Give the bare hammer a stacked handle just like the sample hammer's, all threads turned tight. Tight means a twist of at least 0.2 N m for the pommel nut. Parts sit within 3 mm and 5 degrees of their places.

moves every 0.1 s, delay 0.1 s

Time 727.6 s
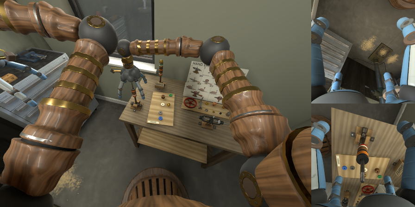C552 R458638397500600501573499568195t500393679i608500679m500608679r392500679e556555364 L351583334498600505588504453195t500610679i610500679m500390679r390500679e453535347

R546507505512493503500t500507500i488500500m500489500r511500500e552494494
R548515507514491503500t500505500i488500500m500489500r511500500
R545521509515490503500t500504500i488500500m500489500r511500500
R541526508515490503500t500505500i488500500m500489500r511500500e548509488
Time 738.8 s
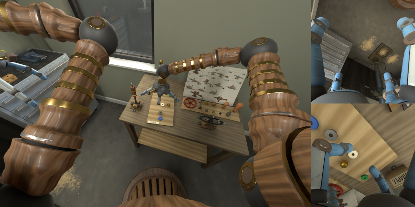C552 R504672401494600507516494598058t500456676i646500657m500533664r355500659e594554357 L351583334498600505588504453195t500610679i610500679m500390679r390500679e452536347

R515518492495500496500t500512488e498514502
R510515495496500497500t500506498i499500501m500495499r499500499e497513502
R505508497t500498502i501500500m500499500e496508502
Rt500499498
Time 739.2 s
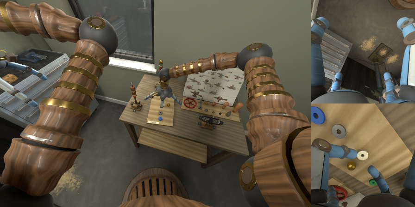C552 R510680398500600500516500599043t500467667i646500658m500530662r356500659e594559358 L351583334498600505588504453195t500610679i610500679m500390679r390500679e452536347

Rt500502495r498500498
Rt500504496
R500500499t500501500i499500500m500496499r499500499
R500506499t500503500i501500499m500495500r498500498
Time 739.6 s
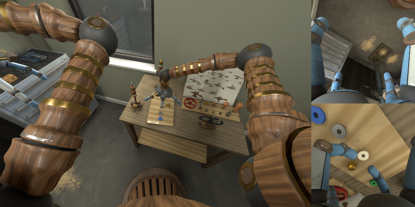C552 R511680398500600500516500599042t500468663i645500659m500530663r357500660e593559358 L351584334498600505588504453195t500610679i610500679m500390679r390500679e452536347

R500513499
R500514499t500504499m500496500r497500497
R500511499t500506499m500495500
R500507499t500505500
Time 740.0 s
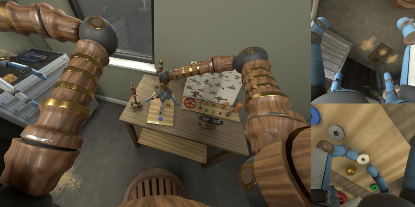C552 R511685398500600500516500599033t500472663i644500660m500525662r358500661e593562358 L351584334498600505588504453195t500610679i610500679m500390679r390500679e452536347

R500504499t500504500m500495500
R500501499t500504500m500495500
Rt500501500m500499500
Rt500502498i500500499m500496497r498500498
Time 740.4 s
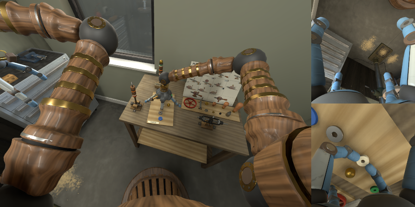C552 R510686398500600500516500599025t500476663i644500660m500521663r358500661e593564358 L351584334498600505588504453195t500610679i610500679m500390679r390500679e452536347

R500499499t500503497i497500502m500495496r501500500
R500492499t500504498i497500503m500494497r502500502e497495501
R499482499i499500501r502500501e499488500
R494467500t500504498i499500501m500494497r501500501e498483500
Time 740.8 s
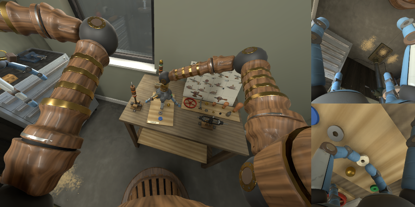C552 R510684398500600500516500599024t500477663i638500664m500521663r363500665e592563358 L351584334498600505588504453195t500610679i610500679m500390679r390500679e452536347

R490456501t500505497i496500503m500493495r502500501e496478500
R483451503i495500504m500492495r501500501e491476501
R477452504t500506496i495500503m500491494r503500502e484479503
R471455505i496500503m500490494r506500504e479481504
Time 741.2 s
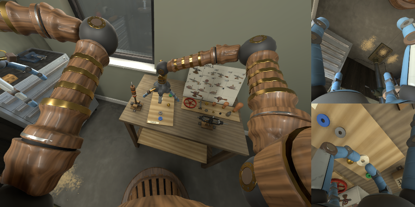C552 R505665399500600500516500599024t500477663i635500667m500520663r365500667e591552358 L351583334498600505588504453195t500610679i610500679m500390679r390500679e452536347

R468457506i495500503
R466458505i494500504r505500503
R465459503i496500502r505500503e470486505
R465460500i496500502r505500503e469485504
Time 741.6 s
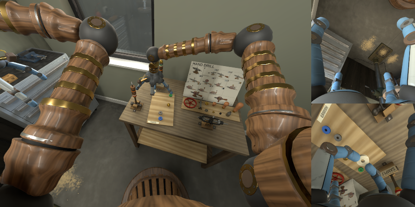C552 R491647401500600500516500599024t500477663i628500671m500520663r372500671e582544359 L351583334498600505588504453195t500610679i610500679m500390679r390500679e452536347

R465459498i496500502r505500503e470486503
R465460494i495500503e471488502
R464460492i495500503e471486500
R463463490e468488500
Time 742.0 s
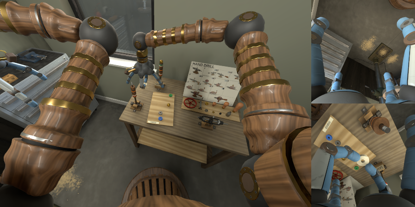C552 R475629400500600500516500599024t500477663i623500674m500520663r377500674e570536360 L351584334498600505588504453195t500610679i610500679m500390679r390500679e452536347

R462467490e466490500
R464477491e466497501
R469488494e470502501
R483496497
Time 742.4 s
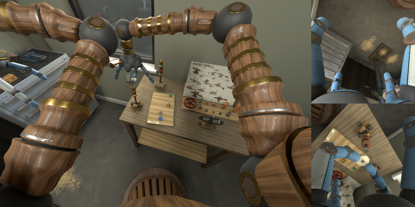C552 R459617397500600500516500599024t500477663i620500676m500520663r377500675e557531360 L351584334498600505588504453195t500610679i610500679m500390679r390500679e452536347

R496498499
hold
hold
hold
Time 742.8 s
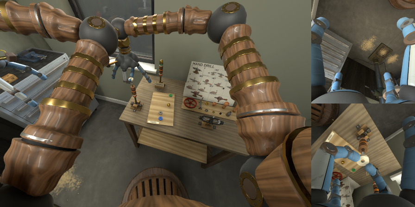C552 R456617396500600500516500599024t500477663i620500676m500520663r377500675e553531359 L351583334498600505588504453195t500610679i610500679m500390679r390500679e452536347

hold
hold
R501500499
hold
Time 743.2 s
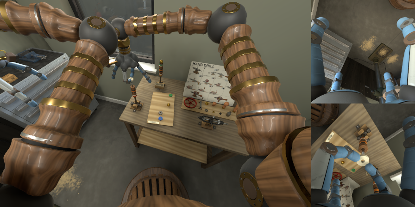C552 R456617397500600500516500599024t500477663i620500676m500520663r377500675e553531359 L351583334498600505588504453195t500610679i610500679m500390679r390500679e452536347

hold
hold
R501503499
R501506499
R501507499
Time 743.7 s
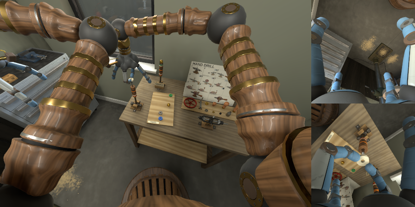C552 R456618397500600500516500599024t500477663i620500676m500520663r377500675e553531360 L351583334498600505588504453195t500610679i610500679m500390679r390500679e452536347

R501506499500500501500
R502506499
R502506499
R501506499
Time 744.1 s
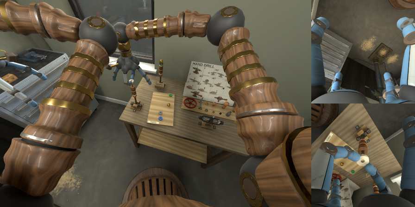C552 R456621397499600500516500599024t500477663i620500676m500520663r377500675e553533360 L351583334498600505588504453195t500610679i610500679m500390679r390500679e452536347

R501507499
R501508499
R501509499
R501512498e496507502
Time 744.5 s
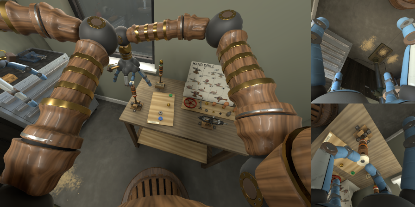C552 R456625397499600500516500599024t500477663i620500676m500520663r377500675e553535361 L351583334498600505588504453195t500610679i610500679m500390679r390500679e452536347

R501515498e496507502
R501512498
R501508498
hold
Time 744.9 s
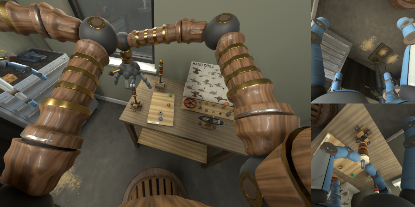C552 R456631397499600500516500599024t500477663i620500676m500521663r377500675e553537361 L351584334498600505588504453195t500610679i610500679m500390679r390500679e452536347

R501500499
Rt500505497m500489492
hold
Rt500504497m500492494
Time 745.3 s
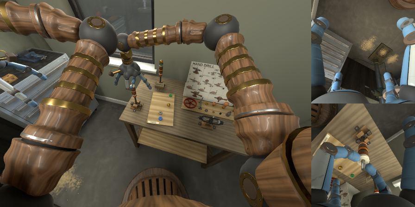C552 R456631397499600500516500599024t500477663i620500676m500520663r377500675e553538362 L351584334498600505588504453195t500610679i610500679m500390679r390500679e452536347

R501500498t500502499m500497498
R501501498t500499500m500501501
Rm500502500
R503500498500499500500t500497500m500502500
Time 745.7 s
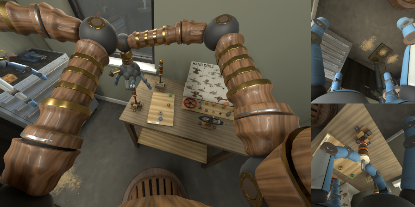C552 R456632397499600500516500599025t500477663i620500676m500521663r377500675e553538362 L351584334498600505588504453195t500610679i610500679m500390679r390500679e452536347

R513498494500496500500t500497500m500503500
R525497489500493500500t500494500i505500497m500508500r496500497
R537499486500490500500t500494500i514500491m500509500r487500492e534495497
R546503488500487500500t500497500i515500490m500506500r485500490e540497496
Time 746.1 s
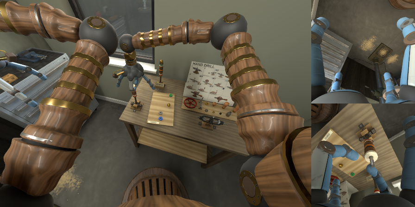C552 R463631394499600500508500600036t500471663i623500674m500527663r375500673e559537361 L351584334499600505588504453195t500610679i610500679m500390679r390500679e453536347

R548510494500486500500i515500489r487500490e541504496
R547516501500485500500i513500490r494500495e538510496
R543522508499484499500i510500493r494500495e532515497
R538525514499483499500e525520499
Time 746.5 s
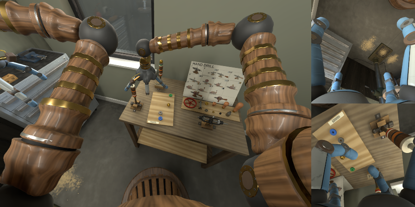C552 R483636393499600501486499599042t500469663i642500661m500531663r364500666e577537359 L351583334498600505588504453195t500610679i610500679m500390679r390500679e452536347

R535528518500483500500i502500498r494500495e520523500
R533529519500484500500e519523499
R533529520500484499500i502500498e516523499
R533528521501484499500i504500496r495500496e514523499
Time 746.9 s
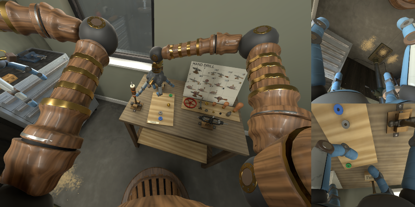C552 R498649401499600499461500592042t500469663i642500661m500531663r361500664e588545358 L351583334498600505588504453195t500610679i610500679m500390679r390500679e452536347

R532529521501484500500r495500496e512522499
R531529522501484500500r495500496
R531529523501485500500i505500496r496500496
R531530523501487499500
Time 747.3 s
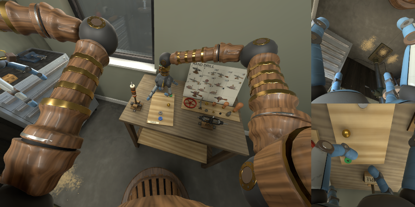C552 R512662411499600500439500579042t500470663i643500660m500531663r356500660e594554357 L351583334498600505588504453195t500610679i610500679m500390679r390500679e452536347

R531529523501489499500i503500498r497500497e503523500
R529528522501492500500r495500496e502521500
R526524519501496500500
R521518514r498500498
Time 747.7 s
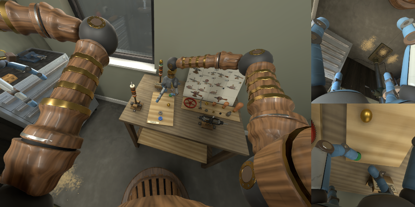C552 R526675421500600499428500569042t500470663i646500658m500531663r355500659e597564356 L351583334498600505588504453195t500610679i610500679m500390679r390500679e452536347

R512509507
hold
hold
hold
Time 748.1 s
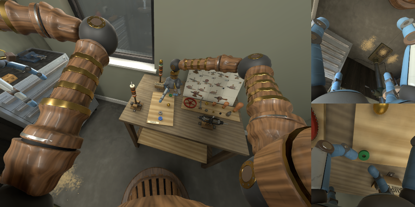C552 R530679424500600500428500569042t500469663i645500658m500531663r354500658e599568355 L351583334498600505588504453195t500610679i610500679m500390679r390500679e452536347

R499499499
hold
R499499499
R498499499
hold
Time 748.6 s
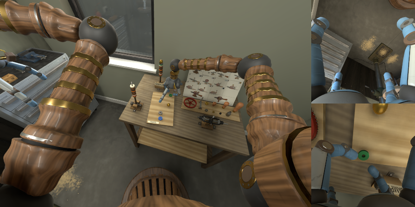C552 R530679424500600500428500569042t500469663i645500658m500531663r354500658e599568356 L351583334498600505588504453195t500610679i610500679m500390679r390500679e452536347

hold
hold
R500506499t500506500i501500499m500494500
R500513499
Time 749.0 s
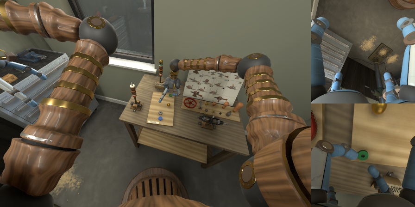C552 R529679424500600500428500569041t500470663i645500658m500531663r354500658e598568356 L351583334498600505588504453195t500610679i610500679m500390679r390500679e452536347

R500514499t500505500m500494500
R501511499t500505500m500494499e494508502
R501507499t500505500m500494500
R500503499t500505500m500494500
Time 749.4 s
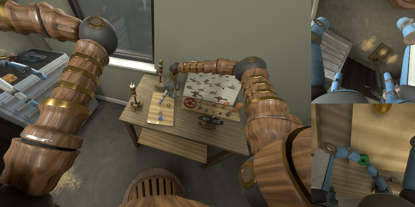C552 R530686424500600500428500569026t500478663i644500659m500523663r354500658e597572356 L351583334498600505588504453195t500610679i610500679m500390679r390500679e452536347

R499501499t500501499m500499499
Rt500503497i500500499m500495496r502500502
Rt500504497i497500502r506500505
R499500498i496500503r507500506
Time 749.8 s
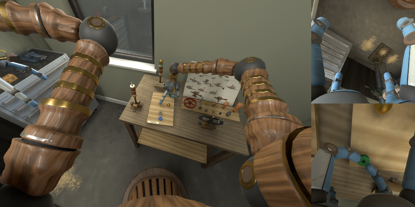C552 R530686424500600500428500569025t500478663i642500661m500522663r355500659e597572356 L351583334498600505588504453195t500610679i610500679m500390679r390500679e452536347

R498494498i498500502m500494497r506500505
R495487497t500504497i499500501m500493496r508500506
R487476494t500505497i499500501m499492495r507500505
R479468491i497500502m499491494r507500505e490482505
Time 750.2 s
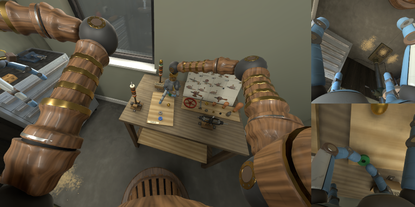C552 R528682423500600500428500569024t500479663i636500666m500522663r365500666e597571356 L351583334498600505588504453195t500610679i610500679m500390679r390500679e452536347

R471466488t500506496i496500503m499490494r508500505e486481506
R466466487i496500503r508500505e482483507
R463468486e480486507
R463470486i497500502r506500503e478486507
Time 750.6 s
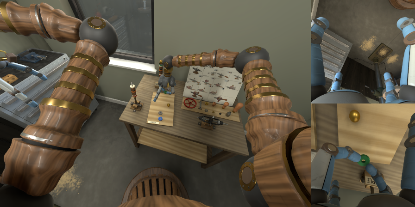C552 R515668419500600501428500569024t500478663i632500669m500522663r374500672e593562358 L351584334498600505588504453195t500610679i610500679m500390679r390500679e452536347

R462470486e476486507
R463469485r505500502e477487506
R464468485r505500502e478488505
R464467486i499500500r505500502e475487505
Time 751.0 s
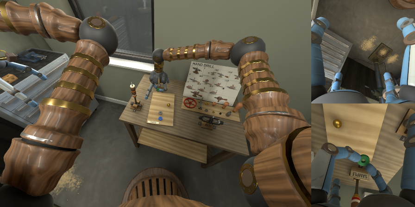C552 R499655413500600501428500569024t500478663i629500671m500522663r380500675e585554360 L351583334498600505588504453195t500610679i610500679m500390679r390500679e452536347

R465467486e475486504
R466466486i497500501e475485503
R467465487i494500503
R468464486i493500504
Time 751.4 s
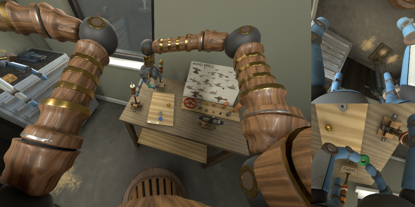C552 R483640407500600501428500569024t500478663i626500672m500522663r384500677e576546361 L351583334498600505588504453195t500610679i610500679m500390679r390500679e452536347

R468464486i493500504
R468464486e473485500
R467466486e471484499
R466469486e471488499
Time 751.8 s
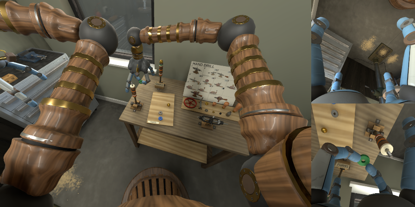C552 R469625401500600500428500569024t500478663i619500676m500522663r384500677e566539361 L351583334498600505588504453195t500610679i610500679m500390679r390500679e452536347

R468478487e471495500
R473487489e475499500
R485495493
R497498497
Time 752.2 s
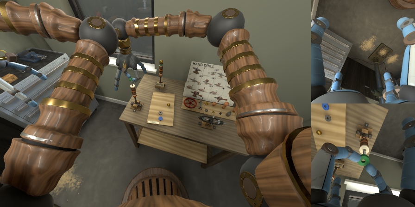C552 R456617397500600500428500569024t500478663i619500676m500522663r384500677e554534361 L351584334498600505588504453195t500610679i610500679m500390679r390500679e453536347

R502499499
hold
hold
hold
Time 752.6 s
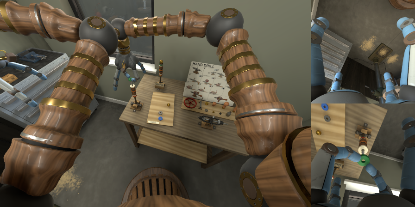C552 R456617397500600500428500569024t500478663i619500676m500522663r384500677e553534361 L351583334498600505588504453195t500610679i610500679m500390679r390500679e452536347

hold
R502499498
hold
R502499499
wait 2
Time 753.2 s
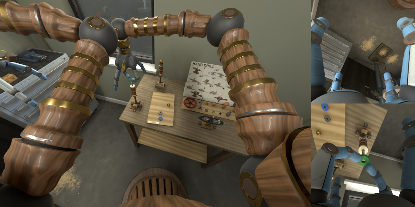C552 R456617396500600500428500569024t500478663i619500676m500522663r384500677e554534361 L351583334498600505588504453195t500610679i610500679m500390679r390500679e452536347

R501503499501500499500
R501506499501500498500
R501507498501500498500
R501506499502500498500
R502506499
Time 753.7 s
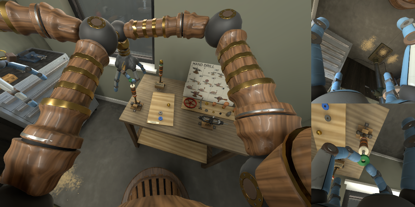C552 R456619396502600501428501569024t500478663i619500676m500522663r384500677e552535361 L351583334498600505588504453195t500610679i610500679m500390679r390500679e452536347

R502506499
R501507499
R501507499
R501510499
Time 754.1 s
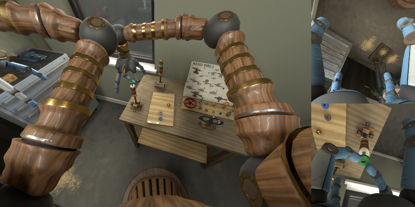C552 R456622397503600503428501569024t500478663i619500676m500522663r384500677e552536361 L351583334498600505588504453195t500610679i610500679m500390679r390500679e452536347

R501513498e498508502
R501513498e497508502
R501509499e498506501
R501505499
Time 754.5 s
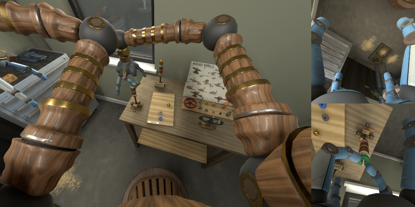C552 R456628396503600503428501569024t500479663i619500676m500522663r384500677e552539362 L351584334498600505588504453195t500610679i610500679m500390679r390500679e452536347

R501501498
hold
hold
R501500499t500503498m500495497
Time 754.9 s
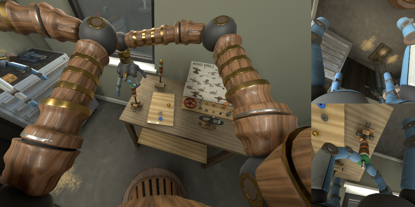C552 R456629396503600503428501569024t500479663i619500676m500522663r384500677e551539362 L351583334498600505588504453195t500610679i610500679m500390679r390500679e452536347

R501501499t500499500m500499500
Rm500501500
R503500499t500498500m500502500
R511499502t500497500m500503500
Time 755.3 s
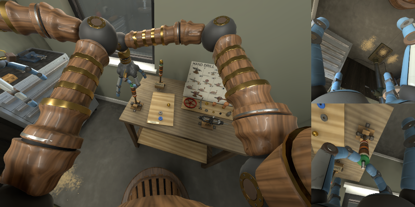C552 R456630396503600503428501569025t500478663i619500676m500522663r384500677e551539362 L351583334498600505588504453195t500610679i610500679m500390679r390500679e452536347

R520500505t500497500m500504500
R531510504t500493500i511500494m499507499r488500494
R536522500i516500490m500507499r480500489e529509501
R537530495i516500490m500504500r480500488e530511500
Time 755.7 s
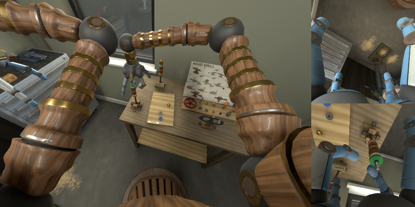C552 R466633398503600503428500569038t500472663i624500673m500529663r377500674e559540362 L351583334498600505588504453195t500610679i610500679m500390679r390500679e452536347

R535532491500498501500i514500490r484500489e529514500
R534534488499494501500i512500491m500499500r489500491e530516499
R532534486499491500500i509500493r493500494e527518499
R531535482499489500500r497500497e527519498
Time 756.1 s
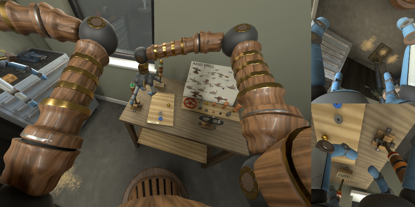C552 R481648394502600502424500565042t500470663i642500661m500532663r357500661e572545362 L351583334498600505588504453195t500610679i610500679m500390679r390500679e452536347

R530534481499488501500i502500498r495500496e526519497
R530534479498488501500i502500498e525519496
R529533478499489501500r497500497e524516495
R529534478499490501500i503500497
